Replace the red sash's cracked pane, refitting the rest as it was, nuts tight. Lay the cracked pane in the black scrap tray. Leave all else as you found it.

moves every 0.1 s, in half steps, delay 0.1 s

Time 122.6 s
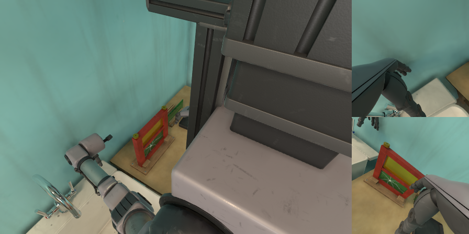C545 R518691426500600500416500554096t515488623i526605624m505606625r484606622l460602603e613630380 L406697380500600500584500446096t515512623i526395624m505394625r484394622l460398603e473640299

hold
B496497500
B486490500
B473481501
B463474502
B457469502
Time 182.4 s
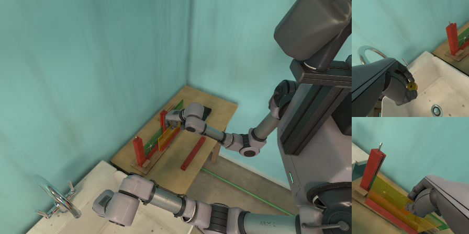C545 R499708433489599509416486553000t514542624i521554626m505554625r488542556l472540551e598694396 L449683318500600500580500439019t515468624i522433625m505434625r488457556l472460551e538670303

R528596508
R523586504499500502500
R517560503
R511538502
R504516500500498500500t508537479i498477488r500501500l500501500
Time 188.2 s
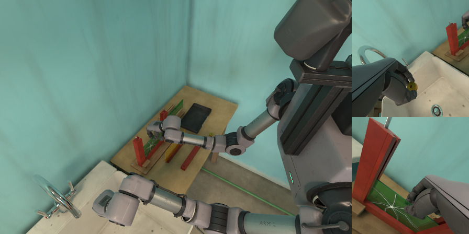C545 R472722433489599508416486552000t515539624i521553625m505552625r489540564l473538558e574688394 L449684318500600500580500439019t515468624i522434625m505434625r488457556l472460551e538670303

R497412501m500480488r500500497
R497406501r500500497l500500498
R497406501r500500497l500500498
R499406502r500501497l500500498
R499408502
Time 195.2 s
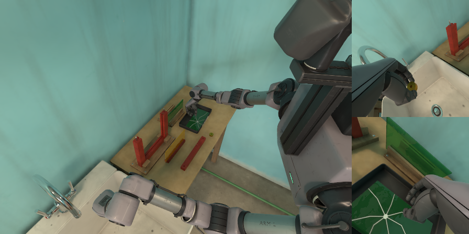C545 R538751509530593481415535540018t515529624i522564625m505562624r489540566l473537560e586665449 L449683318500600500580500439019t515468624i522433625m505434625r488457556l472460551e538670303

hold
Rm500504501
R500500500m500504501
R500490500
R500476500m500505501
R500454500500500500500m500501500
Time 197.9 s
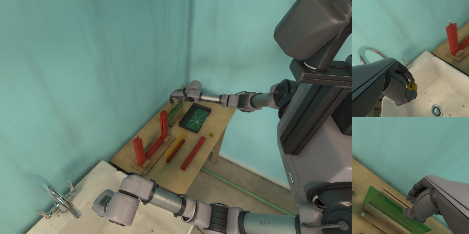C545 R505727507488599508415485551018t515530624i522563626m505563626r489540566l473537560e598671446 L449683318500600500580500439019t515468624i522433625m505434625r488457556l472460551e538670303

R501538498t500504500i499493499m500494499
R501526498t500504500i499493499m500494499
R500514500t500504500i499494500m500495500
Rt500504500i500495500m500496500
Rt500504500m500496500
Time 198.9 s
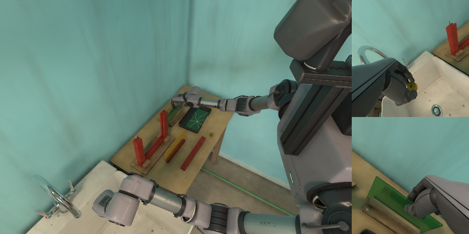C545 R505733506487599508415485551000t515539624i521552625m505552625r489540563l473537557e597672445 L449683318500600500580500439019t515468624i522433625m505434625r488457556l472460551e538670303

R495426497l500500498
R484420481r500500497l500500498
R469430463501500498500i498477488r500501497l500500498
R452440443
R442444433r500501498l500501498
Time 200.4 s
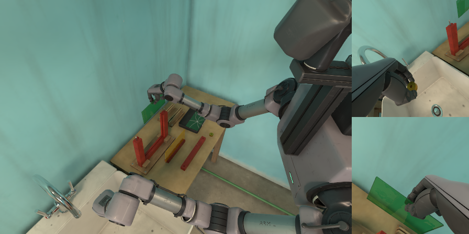C545 R471683464489599511415485551000t515539624i521552626m505551625r488543555l472539551e564675421 L449683318500600500580500439019t515468624i522433625m505434625r488457556l472460551e538670303

R488458407501500498500
R501466405
R509472407501498498500
R514480422
R513488443
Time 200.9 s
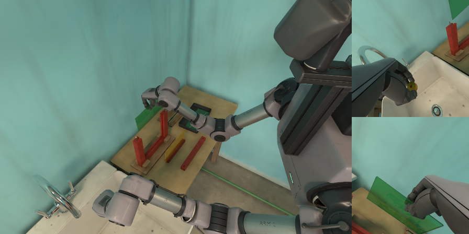C545 R470673439490599512415485550000t515539624i521552626m505551625r488543555l472539551e557677399 L449683318500600500580500439019t515468624i522433625m505434625r488457556l472460551e538670303

R508494463
R502496485
hold
hold
hold
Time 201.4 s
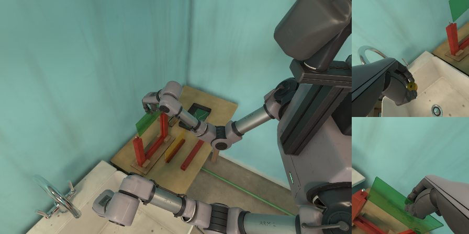C545 R471672432490599512415486550000t515539624i521552626m505551625r488543555l472539551e556677394 L449683318500600500580500439019t515468624i522433625m505434625r488457556l472460551e538670303

R500502500499500502500
R500502500498500503500
R502504501498498503500
R501504503498498503500
R501506503
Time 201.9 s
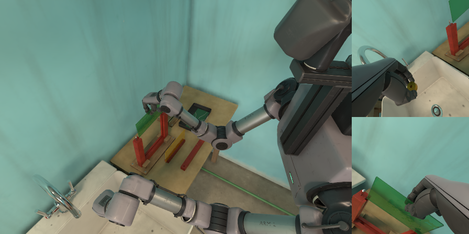C545 R471673432488599510415485550000t515539624i521552626m505551625r488543555l472539551e558679395 L449683318500600500580500439019t515468624i522433625m505434625r488457556l472460551e538670303

R499508502
R500510500t507537479i498477488m500483490l500501500
R500510500
R498506499
R496502495
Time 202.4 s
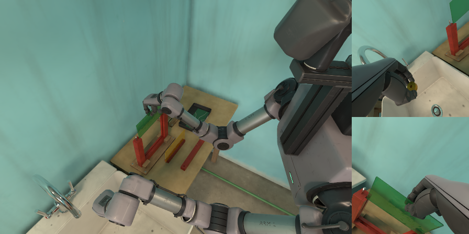C545 R471676432488599510415484550000t515539624i521552626m505551625r488543555l472540551e559680395 L449683318500600500580500439019t515468624i522433625m505434625r488457556l472460551e538670303

R497500493
R497500493499500502500
R500504500496500502500
R501508505495500504500
R505512508495500504500
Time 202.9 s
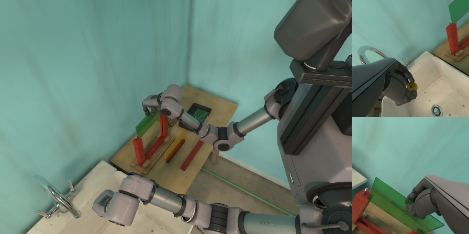C545 R471677432487599508415484550000t515539624i521552626m505551625r488543555l472540551e560680395 L449683318500600500580500439019t515468624i522433625m505434625r488457556l472460551e538670303

R505512508
R502506504
hold
hold
R500510500
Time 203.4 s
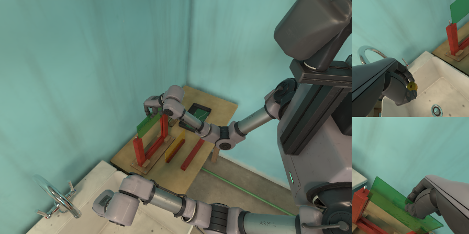C545 R471679433485599507415484550000t515539624i521552626m505551625r488543555l472540551e562681397 L449683318500600500580500439019t515468624i522433625m505434625r488457556l472460551e538670303

R499524502
R499540502
R500552500
R502566501
R502574501
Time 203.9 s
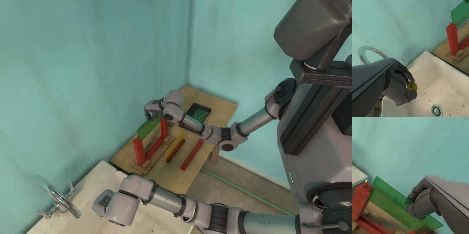C545 R471689433485599507415484550000t515539624i521552626m505551625r488543555l472540551e568684396 L449683318500600500580500439019t515468624i522433625m505434625r488457556l472460551e538670303

R501578503
R499580502
R499582502
R501578503
R501570503
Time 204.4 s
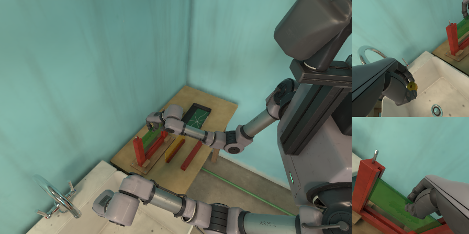C545 R471711433485599507415484550000t515539624i521551626m505551625r488543555l472540551e575688395 L449683318500600500580500439019t515468624i522433625m505434625r488457556l472460551e538670303

R501560503
R501542503
R501530503
R501522503t508537479i498476487
R501520503t506529486i499482491m500487493
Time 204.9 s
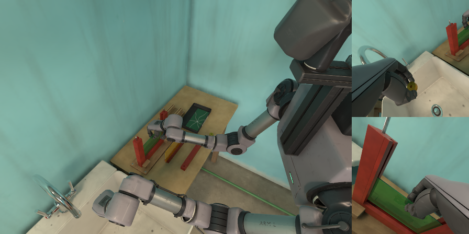C545 R471724433485599507415484550000t515539624i521551626m505551625r488543555l472540551e577689395 L449683318500600500580500439019t515468624i522433625m505434625r488457556l472460551e538670303

Rt502510497i499494498m500496498
Rt499500500i500501500m500501500
Rt499500500
Rt500500499i500501500m500501500
R502502501t500500499i500501500m500501500
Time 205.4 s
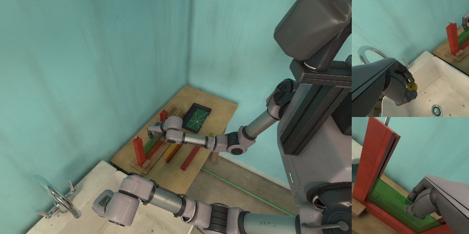C545 R471726433485599507415484550002t515536624i521553626m505553625r488543555l472540551e577689395 L449683318500600500580500439019t515468624i522433625m505434625r488457556l472460551e538670303

Rt500498499i500503499m500503499 Lt504475490i500512497
Rt499494500i501509499m500508500r500499503l500499502
Rt499490500i501511499m500510500r500498506l500499504
Rt500494501r500497507l500499505
Rt500498500r500498506l500499505
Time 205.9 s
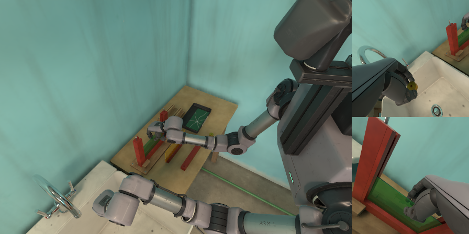C545 R472726434485599507415484550018t515529624i522563625m505562625r488541559l472539553e577689395 L449683318500600500580500439019t516467624i522433626m505434625r488457556l472460551e538670303

Rr500499505l500499504
Rt500501500l500499503
Ri500499500l500499502
Lt502476491i500513496
hold
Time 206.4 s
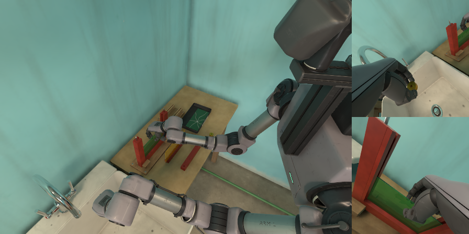C545 R472726434485599507415484550020t515529624i522564625m505564625r489540565l473538559e577689395 L449683318500600500580500439019t516468624i522433626m505434625r488457556l472460551e538670303

hold
R498486499
R500470500
R505452499
R515444498
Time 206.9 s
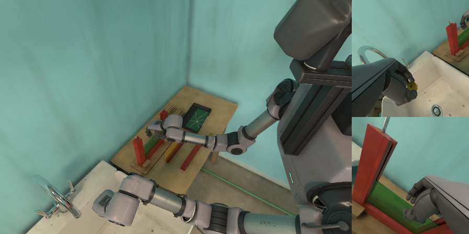C545 R472718433485599507415483550020t515529624i522564625m505564625r489540566l473538559e577689395 L449683318500600500580500439019t515468624i522433625m505434625r488457556l472460551e538670303

R537460492498502499500
R562484490499504497500
R586508493
R596524499502500497500
R597530505
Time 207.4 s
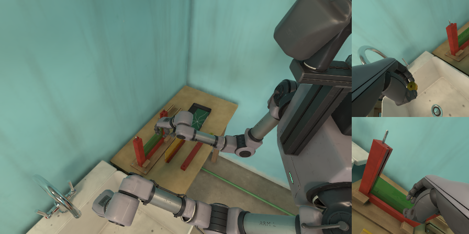C545 R493718432487599508416485551020t515529624i522564625m505564625r489540566l473538559e593693394 L449683318500600500580500439019t515468624i522433625m505434625r488457556l472460551e538670303

R585530509500500496500
R562522509
R536514506501502498500
R515506502
R504502500
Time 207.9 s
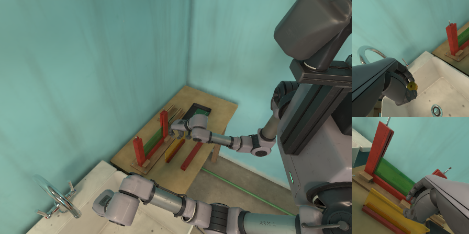C545 R505722433488599508416486552020t515529624i522564625m505564625r489540566l473538559e608694396 L449683318500600500580500439019t515468624i522433625m505434625r488457556l472460551e538670303

hold
hold
R499514502498500499500
R498528503t500501500m500499500
R498540503t500504500i500497500m500495500
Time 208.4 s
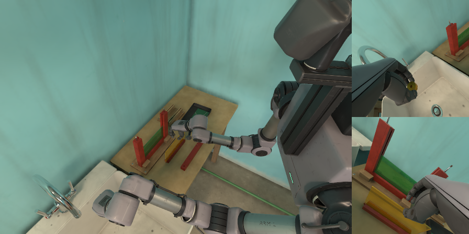C545 R505725434489599507416487552020t515529624i522564625m505564625r489540566l473538559e608694397 L449683318500600500580500439019t515468624i522433625m505434625r488457556l472460551e538670303

R501546503500502500500t500504500
R502540501t500504500m500495500
R500528500t500504500i500497500m500495500
Rt500504500m500495500
R500502500t500504500i500497500m500495500
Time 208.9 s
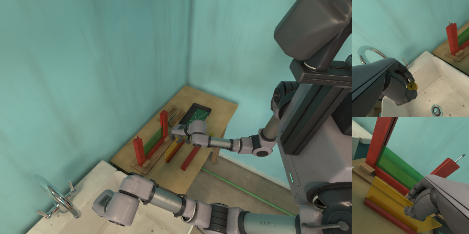C545 R505734434489599508416487553008t515535624i522560625m505556625r489540566l473538559e609694396 L449683318500600500580500439019t515468624i522433625m505434625r488457556l472460551e538670303

R500500500t500504500i500497500m500495500
Rt500505500i500497501m500496500
R500498500t500499500i500497501m500499500
R500488500i500496500m500500499
R500474500i499494499
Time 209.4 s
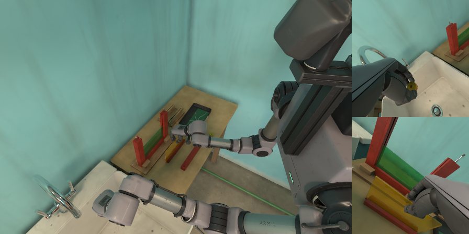C545 R505732434489599507416487553004t515535625i521555625m505553626r489540566l473538559e609694396 L449683318500600500580500439019t515468624i522433625m505434625r488457556l472460551e538670303

R495452501t502518494i499493497m500491496r500501499l500500499
R491432504500504500500t504533486i499487494m500484492r500500497l500500498
R481416512501510498500t506540479i499484491m500481489l500500497
R472412516502514497500t505534480i499483491r500500497
R463408511504514498500t505533480i499481491r500500497l500500498
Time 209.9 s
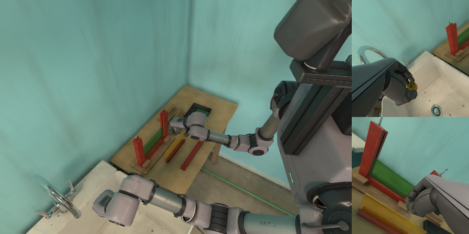C545 R501714436490599509420487558000t515547622i521554625m505545622r489540562l473538556e601694398 L449683318500600500580500439019t515468624i522433625m505434625r488457556l472460551e538670303

R460406501504510498500l500500498
R457406493502506497500r500500497l500500498
R459410487i498480490m500487492r500501497l500501498
R458408484504502498500t505528483i498481491m500489493l500501498
R456410483t503520488i499486494m500492496r500501497l500501498
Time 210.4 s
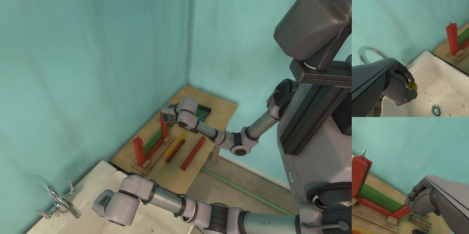C545 R490689435493599512423487563000t515548622i521554625m505545622r488541558l473538553e577689393 L449683318500600500580500439019t515468624i522433625m505434625r488457556l472460551e538670303

R449412483504496498500t502513493i499491496m500496498l500501498
R444422488504492498500t500504497i500495498m500500501r500501498l500501498
R440438492504488498500t499496500i500500501m500504502r500501498l500501498
R439460493501484498500t499496500i500501500m500505502r500502499l500501499
R451476496500484500500m500504502r500500502l500500501
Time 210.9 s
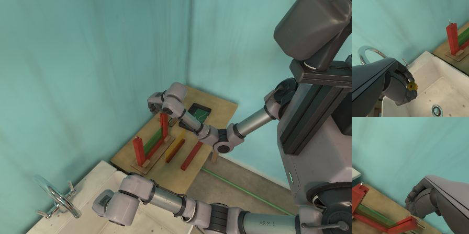C545 R475670432494599514418487555000t516544622i521555626m505547623r488542555l472540550e556677391 L449683318500600500580500439019t515468624i522433625m505434625r488457556l472460551e538670303

R468490499502490501500r500499504l500499503
R486498501502496501500i500499500r500499504
R496500500500498500500l500499502
R500500500t498490502i500501501m500504502r500498508l500499507 Lt501476491i500512497
Rt498494502i500498501
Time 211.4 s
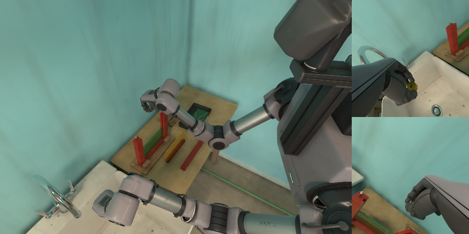C545 R470668432493599514415487551000t516541622i521555626m505549625r488541560l473538555e553675392 L449683318500600500580500439019t515468624i522433625m505434625r488457556l472460551e538670303

R503502499t499493501i500504500m500509501r500499505
R507510500t500494500i501506499m500511500r500500502l500500501
R513520501499500502500t500492500i501512500m500512499
R524538503i501508500m500508500
R535556505497500501500t500496501m500504500
